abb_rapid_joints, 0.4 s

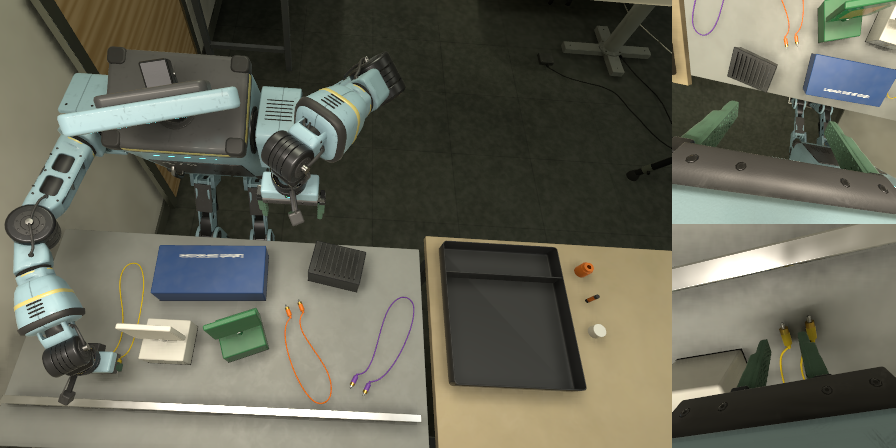R joints 116 14 -112 47 -73 75 -152, 661 -175 56, 0 1 -100, 4 -100 -1, 36. L joints 21 135 35 108 142 -96 37, 351 306 433, 0 0 -100, 0 -100 0, 110. Torso joints 424. Base. Camera 765 378 1234, -44 3 -90, -4 100 5
T_ROB_R: MoveAbsJ [116.3,13.7,-112.1,46.6,-73.3,75.1,-151.8], vmax, fine, tool0;
T_ROB_R: g_MoveTo 35.6;
T_ROB_L: MoveAbsJ [21.4,135.2,34.5,108.0,141.9,-96.4,37.3], vmax, fine, tool0;
T_ROB_L: g_MoveTo 110.0;
Set_torso [423.6];
Set_base [0.0,0.0,0.0];

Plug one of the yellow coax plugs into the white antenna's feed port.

T_ROB_R: MoveAbsJ [114.6,15.8,-113.0,51.5,-75.1,71.5,-150.0], vmax, fine, tool0;
Set_base [-0.2,0.1,0.0];
